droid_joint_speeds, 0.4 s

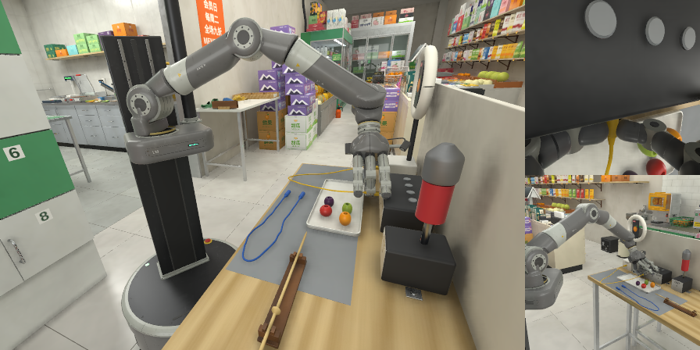R joints -51 60 -5 64 -52 71 99, 639 429 829, 41 -35 -84, 49 -69 53, 5, tips 0 -16 157, 30 100 174, 0 13 159, -30 106 171. Torso joints 697. Camera 1009 -114 1159, -80 45 -39, 51 86 -6

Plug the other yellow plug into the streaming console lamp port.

[0.01, 0.06, 0.00, -0.14, 0.00, 0.07, -0.07, 1.00, 0.000, 0.000, 0.000, 0.000, 0.000, 0.000, 0.000, 0.000, 0.000, 0.000, -0.004, 0.002, 0.000]
